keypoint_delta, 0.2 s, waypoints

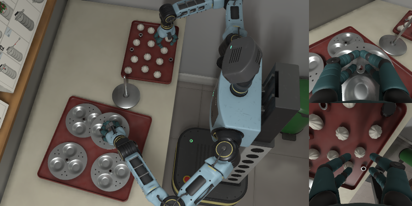R 96 1557 1103, 0 100 0, 95 0 32, 39, tips 19 -28 131, 19 27 131, -19 27 131, -19 -28 131. L -164 1536 628, -43 57 70, 85 -1 53, 0, tips 19 5 130, 19 -8 130, -19 -16 131, -19 18 131. Base. Camera 2390, 2 90 44, 100 -3 0

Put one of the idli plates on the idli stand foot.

R500500500504500502496500499t500500500i500500500m500500500r500500500 L500500500503500502496500498t500498499i500503499m500505498r500495498 B500500500
